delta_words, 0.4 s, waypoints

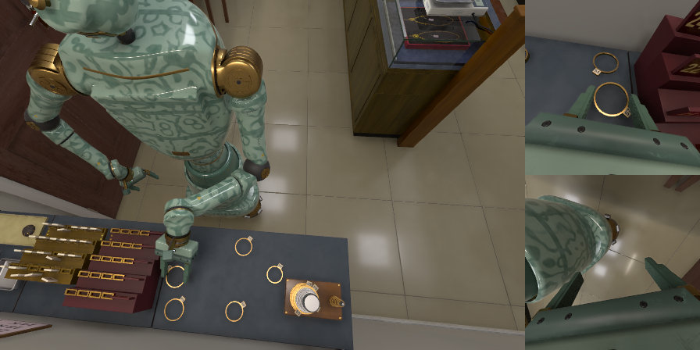R -634 1104 448, 24 97 8, -87 25 -43, 110. L -294 771 9, -19 64 -74, -97 -1 24, 60. Base. Camera 1650, -3 92 40, 100 4 0

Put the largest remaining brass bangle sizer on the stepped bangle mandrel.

R right 0 L right 126 up 100 near 20 ccw 7 close 6 B500500500
